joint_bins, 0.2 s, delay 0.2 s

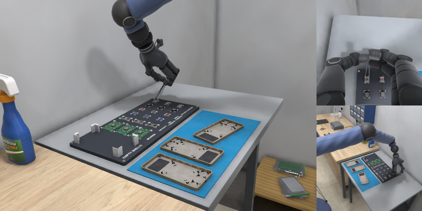R joints 107 6 -147 63 -75 16 -48, 986 -317 76, 5 -57 -82, -99 -13 2, 0, tips 0 -11 159, 15 8 160, -15 9 160. Torso joints 690. Base. Camera 231 508 407, 65 -67 -36, -73 -69 -4

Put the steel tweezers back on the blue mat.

128 128 128 129 128 128 128 0 128 128 128 128 128 128 128 129 129 128 128 128 128
